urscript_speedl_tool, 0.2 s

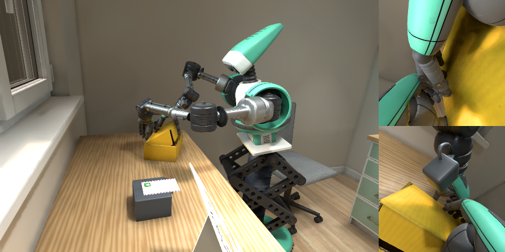R -90 390 1099, -1 100 -1, -99 0 13, 96, tips 15 -9 124, 20 108 123, 4 109 123, -13 105 120, -28 98 106. L -190 434 1107, -8 100 1, 4 1 -100, 31, tips 14 -24 124, 21 -70 126, 4 -70 125, -12 -71 121, -27 -72 109. Base. Camera 495, 1 31 95, 100 -5 0

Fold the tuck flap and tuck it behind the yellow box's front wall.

speedl(in_tool([0.000, 0.000, 0.000, 0.00, 0.00, 0.00]), a=5) # right
rq_move(15) # right
set_thumb([0.000, -0.006, -0.001]) # right
set_index([0.003, 0.005, -0.002]) # right
set_middle([0.000, 0.000, 0.000]) # right
set_ring([0.000, 0.000, 0.000]) # right
set_little([0.000, 0.000, 0.000]) # right
speedl(in_tool([0.000, 0.000, 0.000, 0.00, 0.00, 0.00]), a=5) # left
rq_move(173) # left
set_thumb([0.000, 0.000, 0.000]) # left
set_index([0.000, 0.000, 0.000]) # left
set_middle([0.000, 0.000, 0.000]) # left
set_ring([0.000, 0.000, 0.000]) # left
set_little([0.000, 0.000, 0.000]) # left
set_base([0.000, 0.000, 0.00])
